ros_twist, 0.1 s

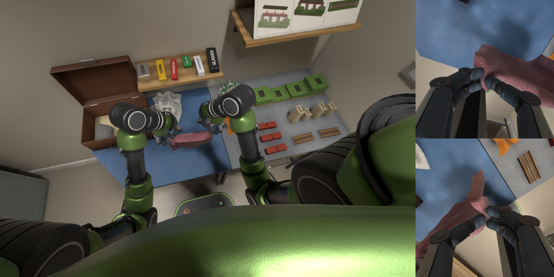R 395 -102 267, 5 0 -100, -54 -84 -3, 0, tips 0 -7 141, 12 10 145, -12 8 144. L 394 62 263, 5 1 -100, 26 -97 1, 0, tips 0 8 141, 12 -9 144, -12 -10 144. Base. Camera 91 -14 869, 40 -10 -91, -24 -97 0

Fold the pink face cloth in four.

right_twist: {linear: {x: 0.000, y: 0.000, z: 0.000}, angular: {x: 0.00, y: 0.00, z: 0.00}}
right_gripper: {position: 0.000}
right_thumb: {thumb_x: 0.000, thumb_y: 0.000, thumb_z: 0.000}
right_index: {index_x: 0.000, index_y: 0.000, index_z: 0.000}
right_middle: {middle_x: 0.000, middle_y: 0.000, middle_z: 0.000}
left_twist: {linear: {x: 0.000, y: 0.000, z: 0.000}, angular: {x: 0.00, y: 0.00, z: 0.00}}
left_gripper: {position: 0.000}
left_thumb: {thumb_x: 0.000, thumb_y: 0.000, thumb_z: 0.000}
left_index: {index_x: 0.000, index_y: 0.000, index_z: 0.000}
left_middle: {middle_x: 0.000, middle_y: 0.000, middle_z: 0.000}
cmd_vel: {linear: {x: 0.000, y: 0.000}, angular: {z: 0.00}}
